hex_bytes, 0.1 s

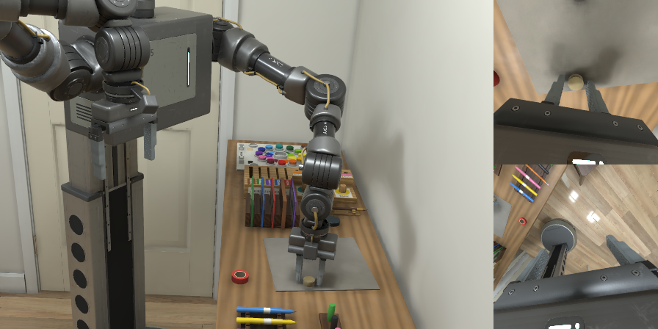R -199 427 990, 0 100 0, -59 0 -81, 110. L 196 809 1218, 0 100 0, 97 0 -25, 41. Base. Camera 833, 2 39 92, 100 -5 0

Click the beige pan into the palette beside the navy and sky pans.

800800800800800800000800800800800800800FEC800800800
